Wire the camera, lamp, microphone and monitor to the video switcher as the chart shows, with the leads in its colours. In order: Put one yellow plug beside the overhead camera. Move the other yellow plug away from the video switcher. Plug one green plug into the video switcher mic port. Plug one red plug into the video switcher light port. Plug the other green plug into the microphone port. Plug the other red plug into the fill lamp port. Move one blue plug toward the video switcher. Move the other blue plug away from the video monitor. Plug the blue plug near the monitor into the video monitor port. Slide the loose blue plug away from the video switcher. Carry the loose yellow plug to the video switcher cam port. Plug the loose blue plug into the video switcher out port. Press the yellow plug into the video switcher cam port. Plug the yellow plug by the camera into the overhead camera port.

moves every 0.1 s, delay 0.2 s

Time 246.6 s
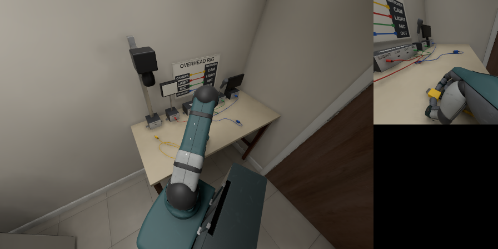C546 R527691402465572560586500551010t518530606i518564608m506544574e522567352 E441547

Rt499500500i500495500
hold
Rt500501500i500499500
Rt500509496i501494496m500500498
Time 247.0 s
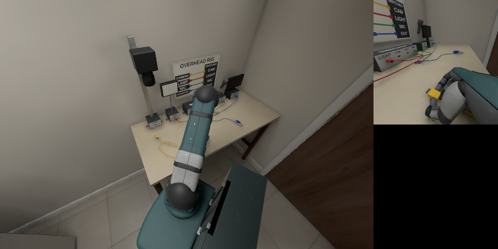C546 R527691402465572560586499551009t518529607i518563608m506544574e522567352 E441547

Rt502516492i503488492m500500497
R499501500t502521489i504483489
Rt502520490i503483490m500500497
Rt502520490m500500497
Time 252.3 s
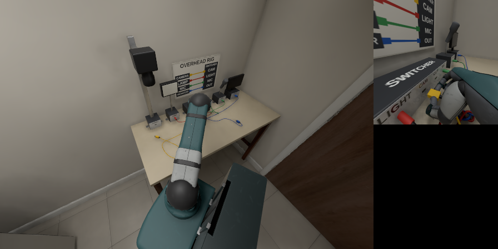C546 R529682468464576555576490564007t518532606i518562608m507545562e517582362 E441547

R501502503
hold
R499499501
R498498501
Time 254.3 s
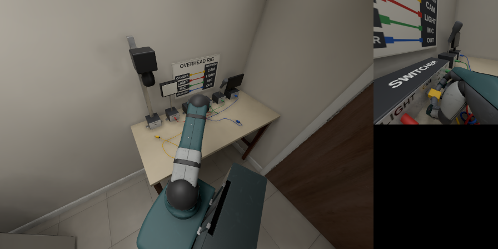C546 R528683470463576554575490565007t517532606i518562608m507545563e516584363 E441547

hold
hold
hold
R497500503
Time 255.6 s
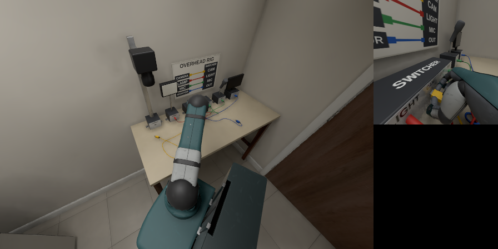C546 R526683472462576553574490566007t517532606i518563608m507545563e515585363 E441547

R497499502
R498499501
R499499500500500500500
R500499499
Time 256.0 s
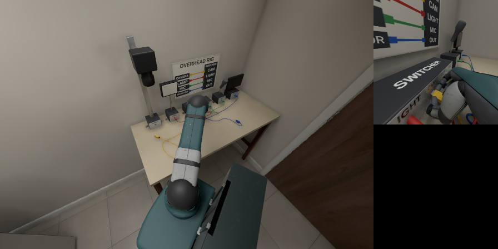C546 R526683472463576553574490566007t517532606i518563608m507545563e515585363 E441547

hold
hold
hold
R500500500500500500500 B500500500
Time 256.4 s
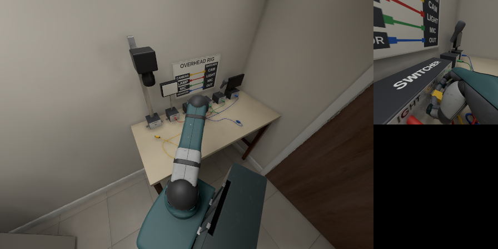C546 R527683472463576554575490566007t518532606i518563608m507545563e516585363 E441547

hold
hold
hold
Rt501512494i503487493
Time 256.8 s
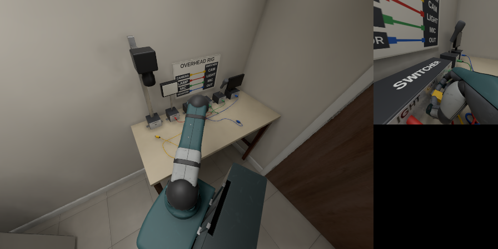C546 R527683472463576554575491566007t518532606i518563608m507545563e516584363 E441547

Rt500502499i500497499
Rt500498500i500502500
Rt500496501i499504500
Rt499493501i499507500m500500502
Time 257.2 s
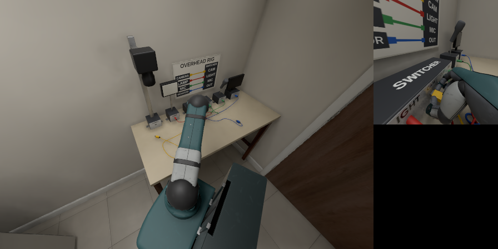C546 R527683472463576554575491566008t518532606i518564609m507545563e516584363 E441547

Rt499494501i499506499m500499505
Rt499496499i500502499m500498507
Rt500499499m500499507
Rm500500506
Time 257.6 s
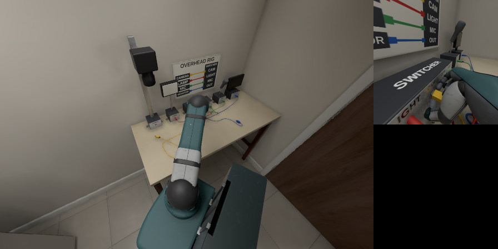C546 R527683472463576554575490566017t517525607i517570608m507544568e516585363 E441547

hold
hold
R500500499
R501500497m500500501
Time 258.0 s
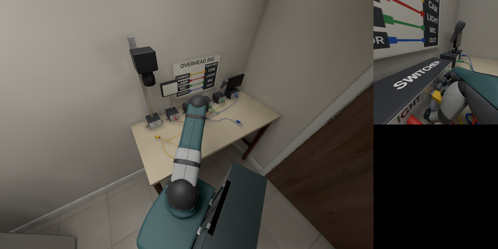C546 R527683472463576554575490566017t517525606i517569608m507544573e516585363 E441547

R505500493
R507500490500501500500
R508500488500502500500
R508500490
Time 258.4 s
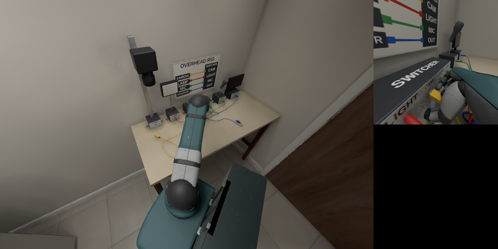C546 R529683469463576554575490565016t517525606i517569608m507544574e517583362 E441547

R506501493
R503501496
R501500498500500500500
hold
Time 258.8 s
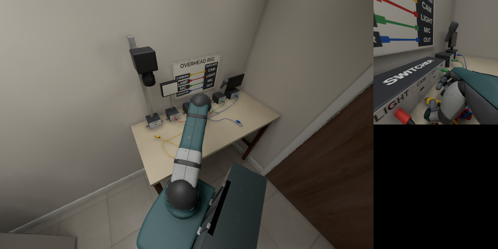C546 R531683466464576554576490564016t517525606i517569608m507544574e518581361 E441547

hold
hold
R502486496500501500500t499497500i499502500
R507472491
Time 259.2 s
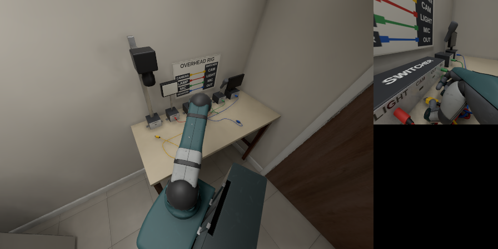C546 R531683466465576555576490564016t517525606i517569608m507544574e518581361 E441547

R515466485500503500500i500502500
R522470481500504500500
R529477478500506500500
R534484477500507500500
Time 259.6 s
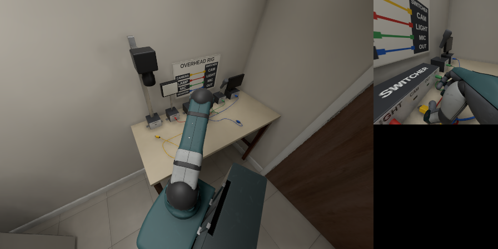C546 R538671460467576556579490560020t517522606i517571608m507544574e519570355 E441547

R538490476500508501500
R542494475500509501500
R545500474500510502500
R548503474500511503500
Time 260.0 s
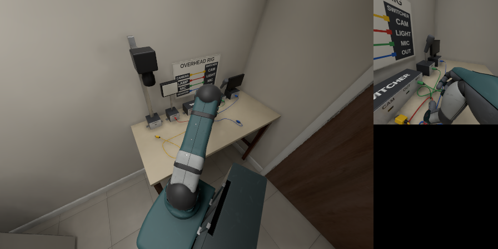C546 R554666450472575560586491551020t516522606i517572608m507544574e525564348 E441547

R549506475500511503500
R550507474500511502500
R550507474500511503500
R550506474500511503500
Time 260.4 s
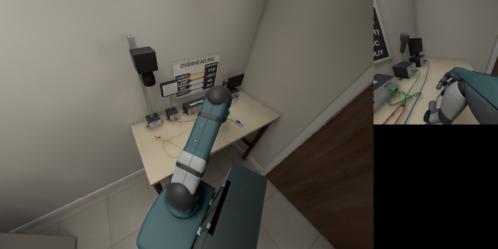C546 R575668440479574564593494537020t516522606i517572608m507544574e534564345 E441547

R550506474501511503500
R550507474501511502500
R550512480501510502500
R549516488501509502500
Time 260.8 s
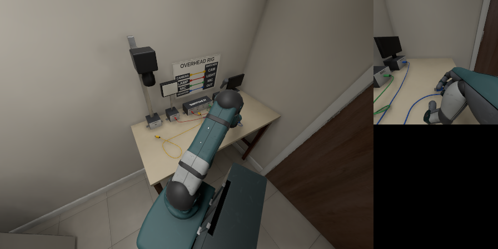C546 R596671430487573568598498521020t516522606i517572608m507544574e542567341 E441547

R541520498500506501500
R531519506500503500500
R517512505
hold
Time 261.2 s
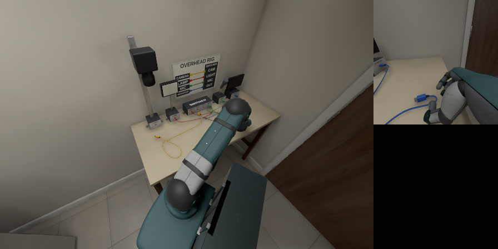C546 R613678429492572569599500512020t516522606i517572608m507544574e551577343 E441547

hold
hold
hold
R500505511500499500500
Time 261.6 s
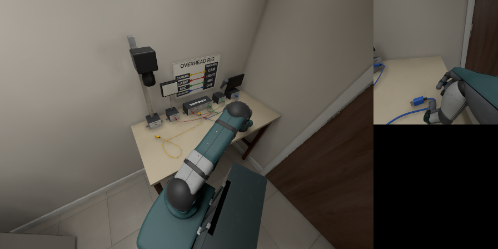C546 R615679429492572569599500511020t516522606i517572608m507544574e552578343 E441547

R498509520500498500500
R498513523500497500500
R498512520500498500500
R498511514
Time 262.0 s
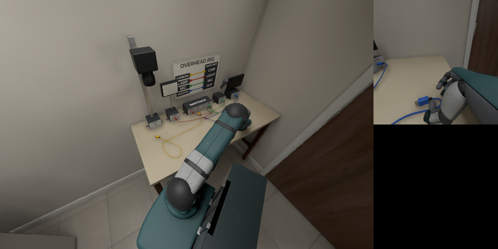C546 R614683436490572569599500514020t516522606i517572608m507544574e552584346 E441547

R499510510500499500500
R500511507
R500511505
hold
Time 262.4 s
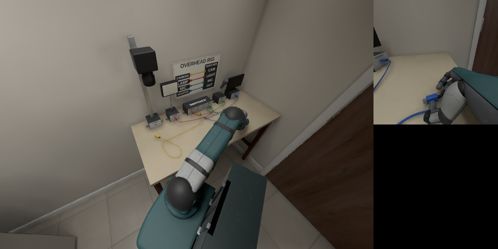C546 R613688441489572568599500516020t516522606i517572608m507544574e552590349 E441547

hold
R500500500
hold
hold
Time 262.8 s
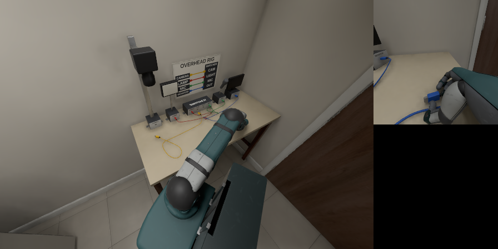C546 R613689442489572569599500516020t516522606i517572608m507544574e552592349 E441547

Rt500501500i500499500
Rt501504500i501495500
hold
Rt500504500i500495500
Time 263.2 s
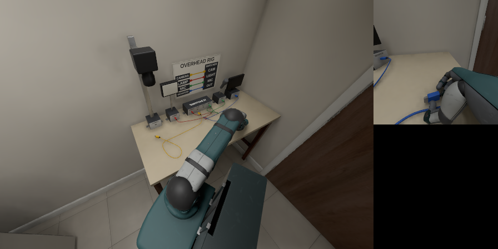C546 R613689442489572569599500516019t517523606i517570608m507544574e552592349 E441547

Rt500502500i500495500
Rt500502500i500495500
Rt501502500i501495500
Rt501503500i501495500
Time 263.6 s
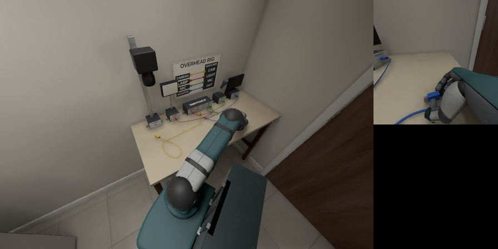C546 R613689442489572569599500516011t517527606i518563608m507544574e552592349 E441547

Rt500504500i500495500
Rt500504500i500497500
Rt500503499i501496498
Rt501511495i502489494m500500497
